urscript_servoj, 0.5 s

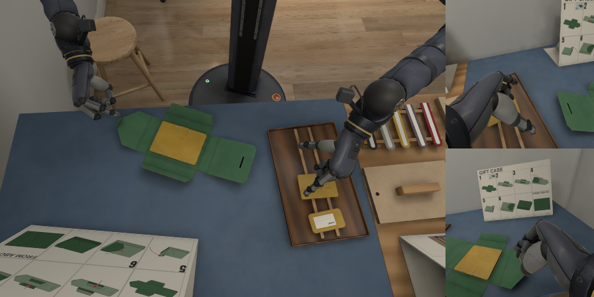R joints 31 74 -63 111 33 -8 87, 504 -239 896, 17 70 -69, 99 -12 13, 0, tips 21 44 80, 17 47 124, 6 43 74, -10 40 66, -23 39 60. L joints 18 66 -38 114 42 -38 76, 519 255 893, 15 -56 -82, -96 -27 1, 72, tips 15 13 123, 16 -105 124, 6 -44 74, -10 -40 66, -21 -39 60. Torso joints 719. Base. Camera 751 107 1501, -35 -9 -93, -26 96 1
servoj([0.5433, 1.2878, -1.0912, 1.9424, 0.5736, -0.1394, 1.5247]) # right
rq_move(255) # right
set_thumb([0.021, 0.044, 0.080]) # right
set_index([0.017, 0.047, 0.124]) # right
set_middle([0.006, 0.043, 0.074]) # right
set_ring([-0.010, 0.040, 0.066]) # right
set_little([-0.023, 0.039, 0.060]) # right
servoj([0.3129, 1.1453, -0.6581, 1.9983, 0.7310, -0.6639, 1.3257]) # left
rq_move(64) # left
set_thumb([0.015, 0.013, 0.123]) # left
set_index([0.016, -0.105, 0.124]) # left
set_middle([0.006, -0.044, 0.074]) # left
set_ring([-0.010, -0.040, 0.066]) # left
set_little([-0.021, -0.039, 0.060]) # left
set_torso([0.719])
set_base([0.000, 0.000, 0.0000])

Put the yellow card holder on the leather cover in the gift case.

servoj([0.5434, 1.2883, -1.0905, 1.9437, 0.5731, -0.1411, 1.5251]) # right
set_thumb([0.021, 0.045, 0.080]) # right
set_index([0.017, 0.048, 0.125]) # right
servoj([0.2631, 1.2788, -0.6338, 1.9306, 0.8411, -0.5294, 1.3041]) # left
rq_move(62) # left
set_base([0.000, 0.000, 0.0002])
